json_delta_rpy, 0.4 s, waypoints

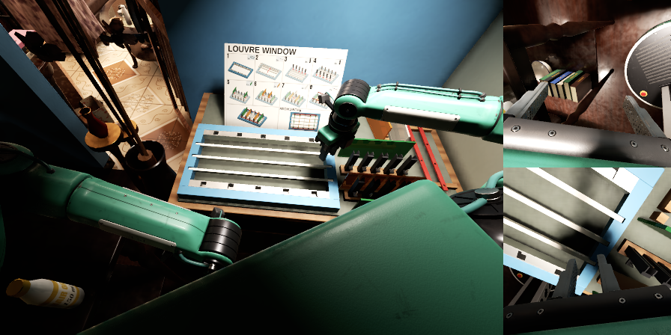R 434 -421 136, 1 0 -100, 16 -99 0, 30. L 298 65 90, 16 46 -87, -66 -61 -44, 110. Base. Head -24 56. Camera 120 -32 712, 52 -22 -83, -40 -92 0

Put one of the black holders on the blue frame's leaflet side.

{"right": {"position": {"x": -20.5, "y": -79.2, "z": 29.1}, "rotation": {"roll": -0.3, "pitch": 0.1, "yaw": -31.0}}, "left": {"position": {"x": 0.0, "y": 0.0, "z": 0.1}}, "head": {"pan": 0.0, "tilt": -0.1}}
